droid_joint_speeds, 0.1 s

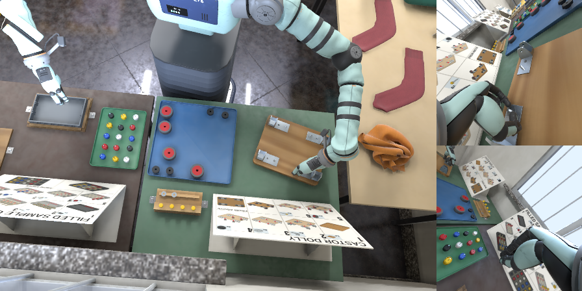R joints 48 104 -43 124 105 -35 13, 470 -298 219, 14 10 -98, 81 57 17, 0, tips 12 34 104, 18 42 105, 4 41 105. L joints 15 74 -16 76 130 -67 -49, 452 498 21, 0 0 -100, -68 74 0, 6, tips 15 -26 90, 15 -51 91, 5 -38 53. Torso joints 209. Base. Camera 794 206 1065, -33 -2 -94, -22 97 6

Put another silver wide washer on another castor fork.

[0.00, 0.00, 0.00, 0.00, 0.00, 0.00, 0.00, 1.00, 0.000, 0.000, 0.000, 0.000, 0.000, 0.000, 0.000, 0.000, 0.000, 0.01, -0.02, -0.01, -0.02, -0.01, 0.00, -0.01, 1.00, 0.000, 0.000, 0.000, 0.000, 0.000, 0.000, 0.000, 0.000, 0.000, 0.000, 0.000, 0.000, 0.00]
